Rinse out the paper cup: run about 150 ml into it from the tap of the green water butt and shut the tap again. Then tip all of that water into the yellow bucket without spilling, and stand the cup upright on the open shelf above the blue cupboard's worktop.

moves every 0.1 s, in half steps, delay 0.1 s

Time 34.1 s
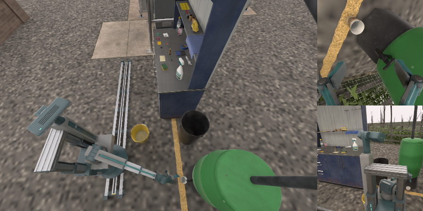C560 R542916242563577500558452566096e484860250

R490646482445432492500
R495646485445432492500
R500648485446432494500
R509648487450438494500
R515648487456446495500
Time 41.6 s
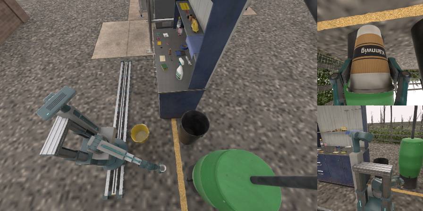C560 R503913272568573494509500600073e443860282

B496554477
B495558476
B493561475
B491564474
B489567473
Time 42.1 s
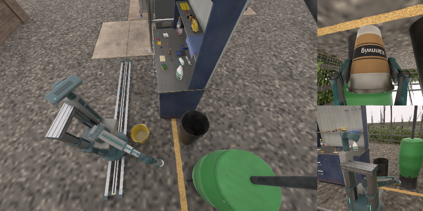C560 R496913286568573488517500598073e438860300

B488569472
B486571472
B484572471
B483574470
B481575469
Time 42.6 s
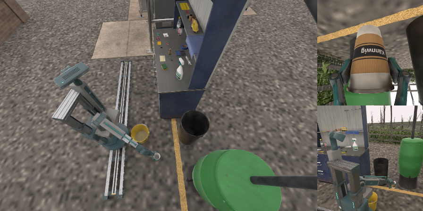C560 R485913306566573481527500596073e429860325

B478576469
B476576469
B475575469
B474574468
B472574468
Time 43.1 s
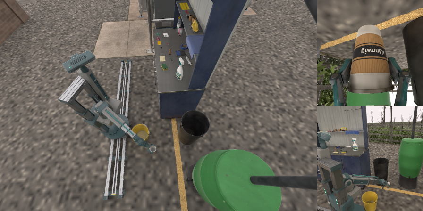C560 R471913328564573474538500593073e419860354

B470572469
B469571470
B469568470
B468566471
B467563471
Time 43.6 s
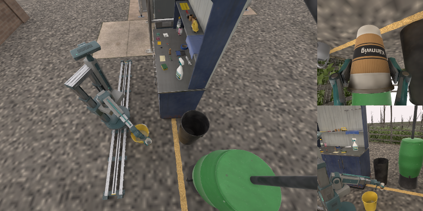C560 R456913351560573467548500588073e407860383

B467561472
B467558473
B467554475
B468551476
B469548477
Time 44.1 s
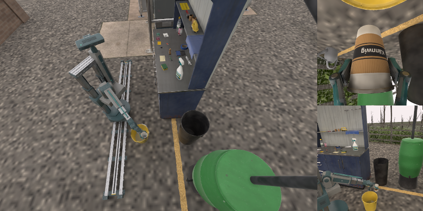C560 R441913373557573461556500583073e395860409

B470544478
B472540479
B474537481
B475533483
B477529485
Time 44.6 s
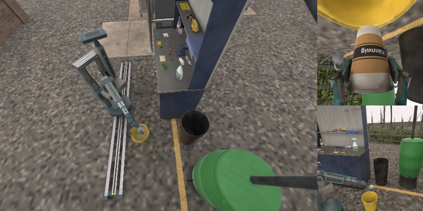C560 R429913389554573457562500578073e386860430

B480526486
B483522488
B485518490
B488514492
B491511494
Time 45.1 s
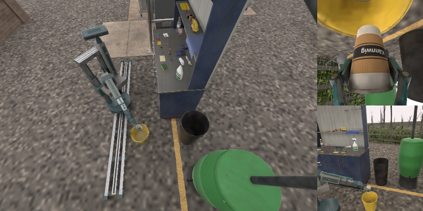C560 R421913399552573455566500575073e380860443

B494508496
hold
hold
hold
hold
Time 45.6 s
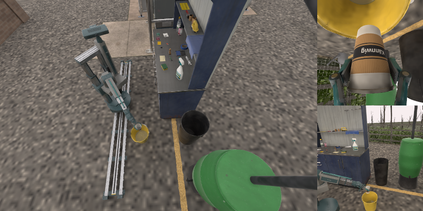C560 R420913401551573454566500575073e379860446

hold
R501502502509500495500
R503506503521500487500
R506510506536500481500
R509514510547500475500
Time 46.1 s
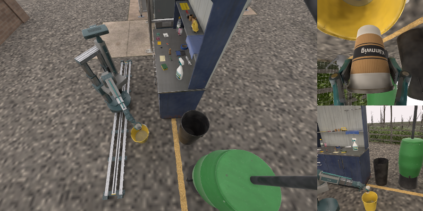C560 R420913402554574460566492574073e378860445

R515514514556500470500
R515514516559500467500
R513514515561500467500
R508514512561500467500
R506514506558500470500
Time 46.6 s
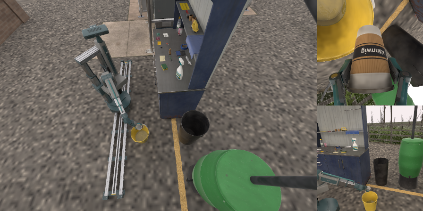C560 R423917405571570490560448561073e373865432

R506510505552498471500
R503506501543498476500
R501502502536498481500
R501500502531500484500
R501498502529500485500
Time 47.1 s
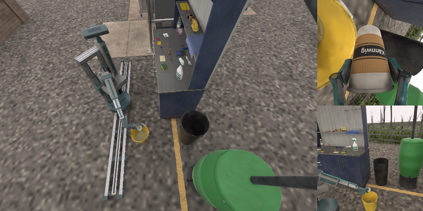C560 R424918405583555513547420538073e369875419

R501498502529500485500
R500498500527500485500
R500498500527500485500
R499498498527500485500
R499498496529500485500
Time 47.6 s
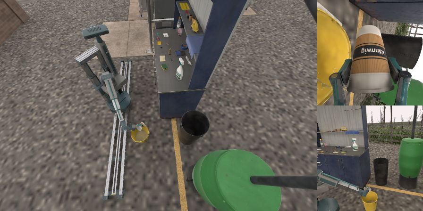C560 R424918406588542523537409520073e366881413

R498498494529500485500
R496498495527500485500
R496498495527500485500
R496498495529500485500
R496498495533500484500
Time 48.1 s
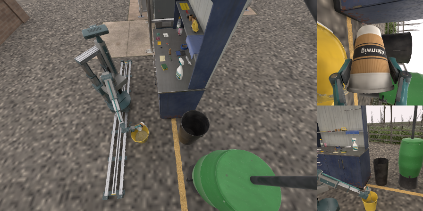C560 R423918405592526531527404500073e364889408

R496498493538500480500
R495496491543500476500
R495496489547500475500
R495496489547498475500
R495496491542498479500
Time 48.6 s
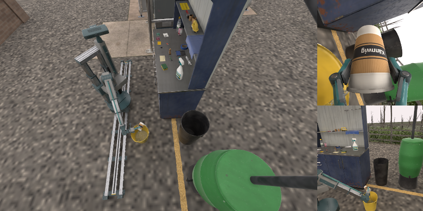C560 R422917403594501535512405470073e363901403

R496498493532500482500
hold
hold
R499500498502500499500
hold
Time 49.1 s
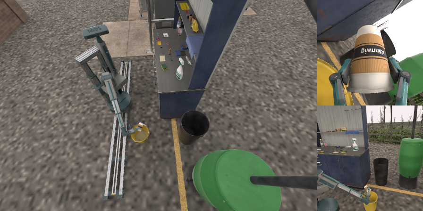C560 R422916402593486534503411454073e363910402

hold
R500500500498500501500
R501494502487500506500
R503488503475500514500
R504476505457500524500
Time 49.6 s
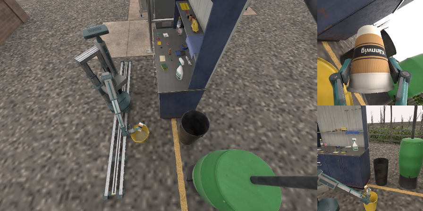C560 R422916402593488534505410457073e363909402

R502470506442500530500
R500464506430500536500
R497462505424500540500
R495460504421500543500
R490454503421502543500
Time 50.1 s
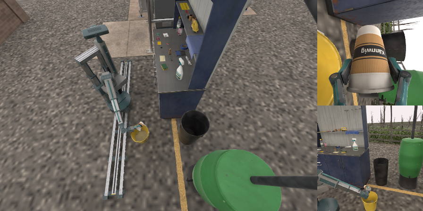C560 R422909403591527530528404502073e363885405

R475434501425508548500
R458412500428516552500
R441396499431522553500
R434392497431524553500
R427392495432526552500
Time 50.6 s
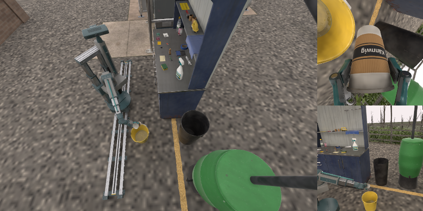C560 R414893403574567496562435544073e364850424

R427392495432526552500
R432398496436526549500
R438406496442522543500
R451426496454518533500
R463446497466514525500
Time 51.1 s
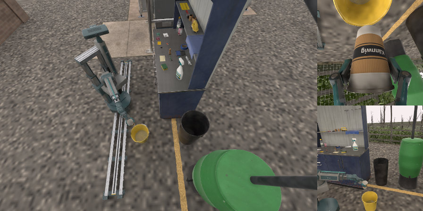C560 R399870402542576450585486551073e364824450

R480470498479508515500
R491486499
hold
R500500500500502500500
hold
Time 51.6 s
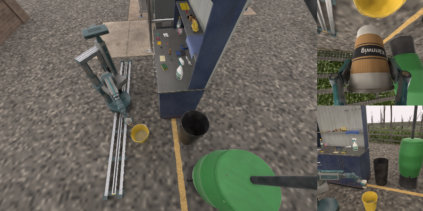C560 R396865402533572439588500548073e365820458

hold
hold
hold
hold
R500502500
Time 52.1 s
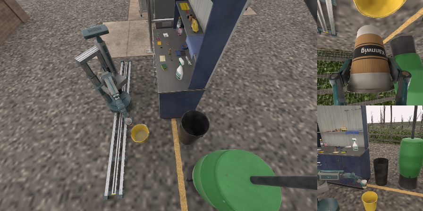C560 R396865402533572439588500547073e365820458

hold
R500502500
hold
hold
R498500501 B498501503
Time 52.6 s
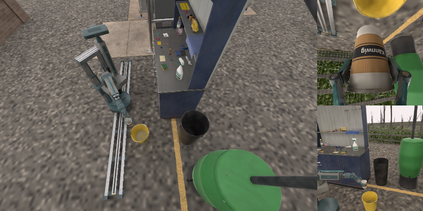C560 R396865402533572439588500547073e365820458

B493508513
B485518526
B476528541
R498498501 B470536553
B466545563
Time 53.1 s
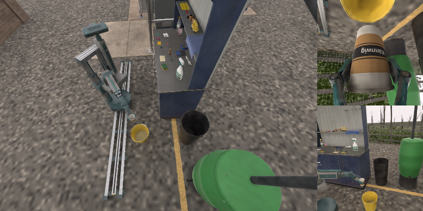C560 R407865420538573442584500555073e370820470

B464552570
B464557574
B467559576
B471559574
B476557570
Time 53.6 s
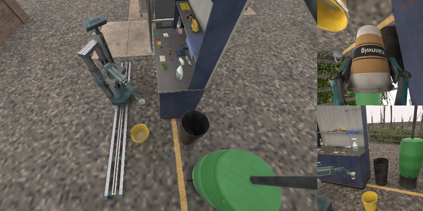C560 R437865484551572454567500574073e387820520

B482552563
B487544553
B491534541
B495523527
B498511513
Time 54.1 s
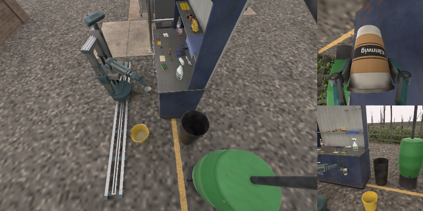C560 R453865536559572464552500586073e398820566

hold
hold
hold
hold
hold
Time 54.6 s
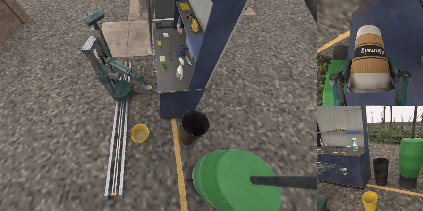C560 R454865539560572465551500586073e399820571

hold
R500494500e500494500
R500486500e500486500
R500474500e500474500
R500466500e500466500
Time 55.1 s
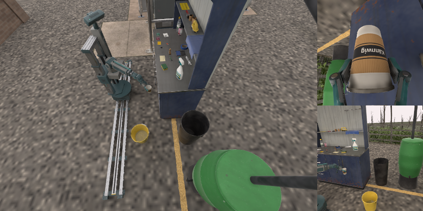C560 R454864540560572465550500586073e399819571

R500456500e500456500
R500448500e500448500
R500438500e500440500
R500440500e500442500
R500444500e500446500
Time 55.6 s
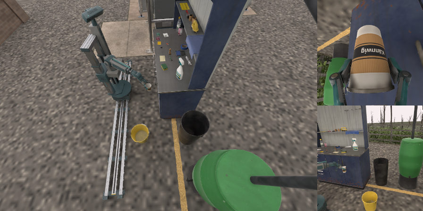C560 R454853540560572465550500586073e399809571

R500452500e500452500
R500450500e500450500
R500452500e500450500
R500446500e500446500
R500448500e500448500
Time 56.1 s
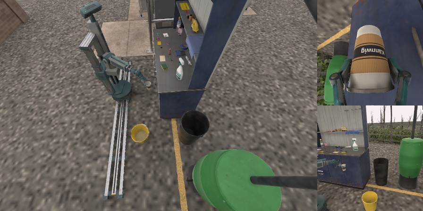C560 R454842540560572465550500586073e399798571

R500448500e500448500
R500448500e500448500
R500446500e500446500
R500444500e500444500
R500446500e500446500
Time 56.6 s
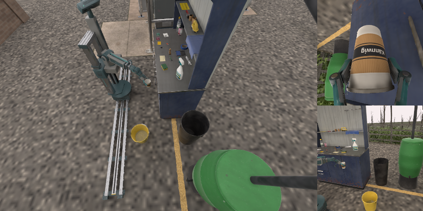C560 R454830540560572465550500586073e399786571

R500446500e500446500
R500446500e500446500
R500444500e500444500
R500444500e500444500
R500446500e500446500
